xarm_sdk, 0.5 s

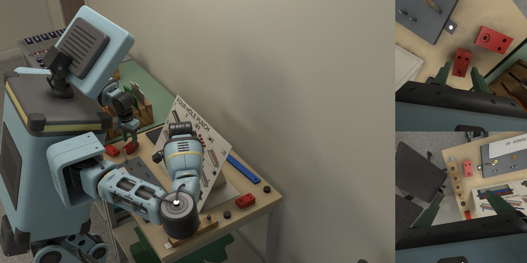R 341 -295 241, 0 0 -100, 1 100 0, 110. L 367 254 53, 1 -1 -100, -38 92 -1, 49. Base. Camera -168 -1279 1280, 40 69 -60, 85 -53 -4
right.set_servo_cartesian([340.8, -295.0, 240.7, 179.9, 0.2, 179.5])
right.set_gripper_position(850)
left.set_servo_cartesian([366.6, 254.4, 52.6, -179.6, 0.2, -157.5])
left.set_gripper_position(376)
base.move(0.0, 0.0, 0.0)

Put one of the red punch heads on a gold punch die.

left.set_servo_cartesian([366.0, 253.5, 22.2, -179.6, 0.1, -157.1])
base.move(-0.1, -0.1, 0.0)
